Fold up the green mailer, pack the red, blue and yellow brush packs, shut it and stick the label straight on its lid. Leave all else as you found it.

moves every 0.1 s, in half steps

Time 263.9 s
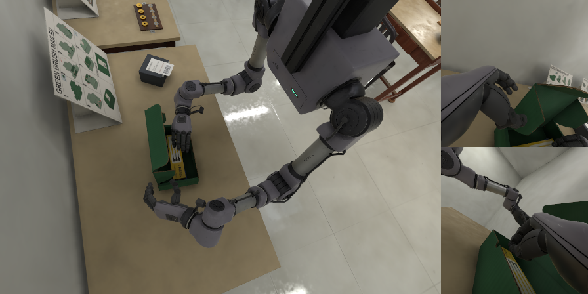C565 R496712341502566425502425434000t515548622i521556626m505551626r489550621l471552609e565697425 L478688295473542586596503529055t515488624i524418625m505418625r486418622l465418610e585689299

R559468539t501507497m500496497
R569470541t501508497i499490496
R571470543t501500500i500494498m500498498r500501501
R569470543t500497500i500495498m500498499
R559472543i500496499m500499500r500501500
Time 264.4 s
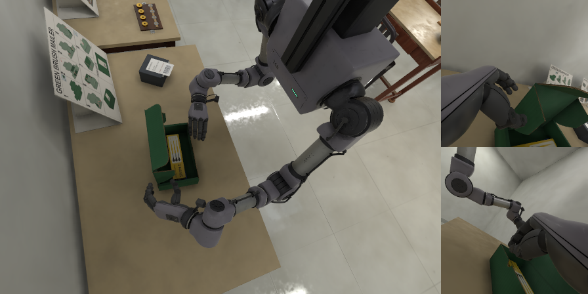C565 R513703352502566425502425434000t515548622i521556626m505552626r489551622l471552609e583694435 L479688295473542586596502529055t515488624i524418625m505418625r486418622l465418610e585689299

R509478552504496498500t499490502i500503500m500506501r499508501l499507501
R451484561508494498500t499475503i501513501m500518501r498518501l496518502
R413486566510492498500t500468502i502522501m500527501r498526500l495522501 L494500502500500500500
R409490564510492498500t500474500i502522499m500519499r498518499l496521499 L496498502
R415498552510492496500t500486499m500513498r499510499 L502500500
